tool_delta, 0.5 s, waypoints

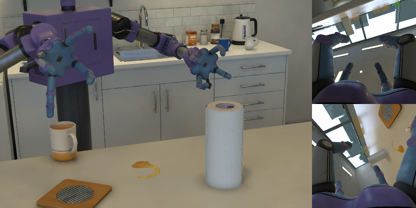R -257 333 1398, 46 28 -84, 75 39 54, 102, tips 0 -61 178, 146 0 157, 0 61 179, -146 0 157. L 224 446 1926, 23 -3 -97, 85 49 19, 120, tips 0 70 178, 70 0 179, 0 -70 179, -70 0 179. Camera 1633, -1 29 96, 100 2 0

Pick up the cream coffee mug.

R573516448493553534501t500500500i500500500m500500500r500500500 L503499537470505450501t500500500i500500500m500500500r500500500
